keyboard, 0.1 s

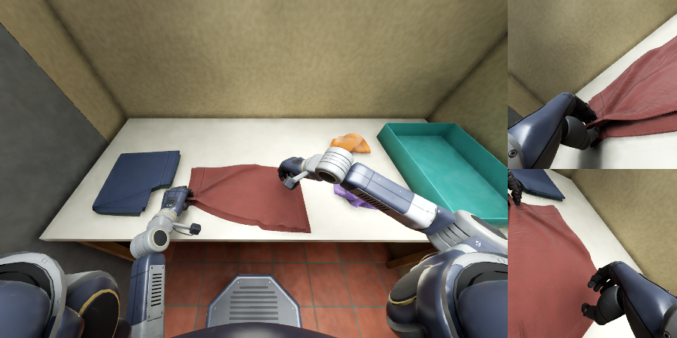R 121 519 348, 0 100 0, -47 0 88, 31, tips 15 24 124, 21 70 125, 4 70 125, -12 71 122, -27 72 109. L -249 593 321, 0 88 47, -1 47 -88, 3, tips 15 -39 123, 21 -57 125, 4 -57 125, -13 -59 122, -29 -61 110. Base. Head 0 52. Camera 620, 0 79 62, 100 0 0

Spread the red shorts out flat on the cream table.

R> x1 L> r1 z32 index 0 -3 0 middle 0 -1 0
